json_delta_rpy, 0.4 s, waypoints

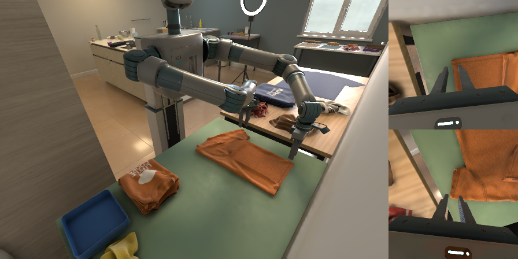R 340 274 52, -1 -2 -100, -51 -86 2, 32. L 678 196 52, 0 -2 -100, 4 -100 2, 33. Base. Camera 806 -623 699, -59 57 -57, 71 70 -4

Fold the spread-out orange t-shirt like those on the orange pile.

{"right": {"position": {"x": 4.5, "y": 1.8, "z": -36.1}, "rotation": {"roll": 0.9, "pitch": -0.5, "yaw": 0.0}}, "left": {"position": {"x": 4.2, "y": 0.2, "z": -35.4}, "rotation": {"roll": 0.9, "pitch": 0.0, "yaw": 0.0}}, "base": {"forward": 0.2, "left": 0.0, "turn_left": 0.0}}
